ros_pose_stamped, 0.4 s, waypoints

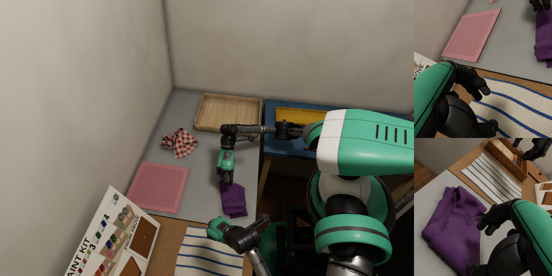R 455 -105 870, -2 17 -99, -8 98 17, 50, tips 15 14 124, 24 79 125, 6 79 126, -10 40 66, -22 39 60. L 439 195 948, 0 -1 -100, -77 64 -1, 36, tips 15 -21 124, 24 -73 125, 6 -73 125, -10 -40 66, -21 -39 59. Base. Camera 415 575 1861, 14 -67 -73, -98 -20 0
right_pose: {position: {x: 0.4545, y: -0.1046, z: 0.8705}, orientation: {x: 0.043, y: -0.996, z: -0.083, w: 0.008}}
right_gripper: {position: 0.0497}
right_thumb: {thumb_x: 0.0146, thumb_y: 0.0144, thumb_z: 0.1243}
right_index: {index_x: 0.0237, index_y: 0.0789, index_z: 0.1254}
right_middle: {middle_x: 0.0060, middle_y: 0.0792, middle_z: 0.1256}
right_ring: {ring_x: -0.0102, ring_y: 0.0403, ring_z: 0.0660}
right_little: {little_x: -0.0215, little_y: 0.0394, little_z: 0.0597}
left_pose: {position: {x: 0.4391, y: 0.1950, z: 0.9485}, orientation: {x: 0.424, y: -0.906, z: 0.005, w: 0.002}}
left_gripper: {position: 0.0362}
left_thumb: {thumb_x: 0.0149, thumb_y: -0.0215, thumb_z: 0.1244}
left_index: {index_x: 0.0237, index_y: -0.0727, index_z: 0.1253}
left_middle: {middle_x: 0.0061, middle_y: -0.0727, middle_z: 0.1252}
left_ring: {ring_x: -0.0098, ring_y: -0.0402, ring_z: 0.0660}
left_little: {little_x: -0.0209, little_y: -0.0394, little_z: 0.0593}
base: {forward: 0.0000, left: 0.0000, turn_left: 0.000}

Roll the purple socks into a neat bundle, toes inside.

right_pose: {position: {x: 0.4412, y: -0.1050, z: 0.8174}, orientation: {x: -0.089, y: -0.992, z: -0.086, w: -0.005}}
right_gripper: {position: 0.0494}
right_thumb: {thumb_x: 0.0147, thumb_y: 0.0141, thumb_z: 0.1243}
right_index: {index_x: 0.0237, index_y: 0.0791, index_z: 0.1254}
right_middle: {middle_x: 0.0059, middle_y: 0.0792, middle_z: 0.1256}
right_ring: {ring_x: -0.0104, ring_y: 0.0404, ring_z: 0.0652}
right_little: {little_x: -0.0213, little_y: 0.0394, little_z: 0.0598}
left_gripper: {position: 0.0361}
left_thumb: {thumb_x: 0.0149, thumb_y: -0.0217, thumb_z: 0.1244}
left_index: {index_x: 0.0236, index_y: -0.0726, index_z: 0.1253}
left_middle: {middle_x: 0.0061, middle_y: -0.0734, middle_z: 0.1252}
left_ring: {ring_x: -0.0099, ring_y: -0.0405, ring_z: 0.0666}
left_little: {little_x: -0.0206, little_y: -0.0394, little_z: 0.0594}
base: {forward: 0.0002, left: 0.0000, turn_left: 0.000}
